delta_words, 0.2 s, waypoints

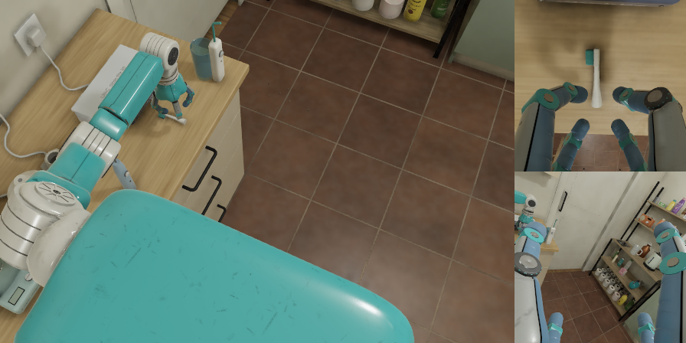R 458 666 264, -44 7 90, 87 28 40, 126, tips 0 -73 123, 72 0 123, 0 72 123, -72 0 123. L -217 1072 727, 1 100 -1, -38 1 93, 38, tips 0 26 123, 26 0 123, 0 -25 123, -26 0 123. Camera 1952, 0 89 45, 100 0 0

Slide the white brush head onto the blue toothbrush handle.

R right 0 L left 1 down 7 near 1 tipaway 0 close 5t500498499i496500499m500504499r504500499
